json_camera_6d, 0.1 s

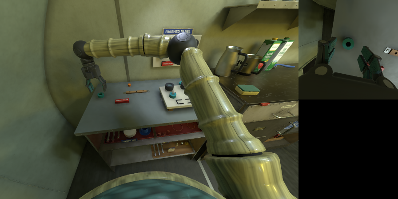R -337 -75 656, 0 77 64, 99 -9 11, 72. Base. Head -8 40. Camera 437, 0 -76 -64
{"arm": {"position": [-0.337, -0.075, 0.656], "rotation": [-0.142, -0.635, 0.759, 0.990, -0.088, 0.111], "gripper": 0.072}, "base": [0.000, 0.000, 0.000], "head": [-0.138, 0.700]}

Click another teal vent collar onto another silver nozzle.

{"arm": {"position": [-0.337, -0.070, 0.660], "rotation": [-0.142, -0.635, 0.759, 0.990, -0.088, 0.111], "gripper": 0.056}, "base": [0.000, 0.000, 0.000], "head": [-0.139, 0.699]}
